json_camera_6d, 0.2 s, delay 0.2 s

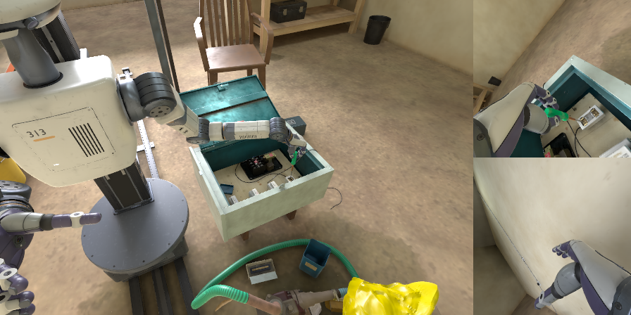R -212 109 291, 100 2 -8, -8 36 -93, 96, tips 15 -12 123, 21 106 124, 4 106 125, -13 107 122, -28 104 102. L 272 -10 1126, 3 62 78, -95 26 -17, 11, tips 16 -34 124, 24 -59 125, 7 -62 125, -10 -41 61, -21 -40 55. Base. Camera 1200, -2 -70 -71
{"right": {"position": [-0.212, 0.109, 0.291], "rotation": [-0.007, -0.932, -0.363, -0.078, 0.363, -0.929], "gripper": 0.096, "thumb": [0.015, -0.012, 0.123], "index": [0.021, 0.106, 0.124], "middle": [0.004, 0.106, 0.125], "ring": [-0.013, 0.107, 0.122], "little": [-0.028, 0.104, 0.102]}, "left": {"position": [0.272, -0.010, 1.126], "rotation": [0.313, 0.737, -0.599, -0.949, 0.264, -0.172], "gripper": 0.011, "thumb": [0.016, -0.034, 0.124], "index": [0.024, -0.059, 0.125], "middle": [0.007, -0.062, 0.125], "ring": [-0.010, -0.041, 0.061], "little": [-0.021, -0.040, 0.055]}, "base": [0.000, 0.000, 0.000]}

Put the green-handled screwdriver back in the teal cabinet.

{"right": {"position": [-0.211, 0.108, 0.291], "rotation": [-0.006, -0.932, -0.364, -0.078, 0.363, -0.929], "gripper": 0.096, "thumb": [0.015, -0.012, 0.123], "index": [0.021, 0.106, 0.124], "middle": [0.004, 0.106, 0.125], "ring": [-0.013, 0.107, 0.122], "little": [-0.028, 0.104, 0.102]}, "left": {"position": [0.272, -0.016, 1.120], "rotation": [0.341, 0.729, -0.593, -0.940, 0.283, -0.193], "gripper": 0.000, "thumb": [0.015, -0.038, 0.123], "index": [0.024, -0.058, 0.125], "middle": [0.006, -0.059, 0.124], "ring": [-0.010, -0.041, 0.061], "little": [-0.021, -0.040, 0.055]}, "base": [0.000, 0.000, 0.000]}
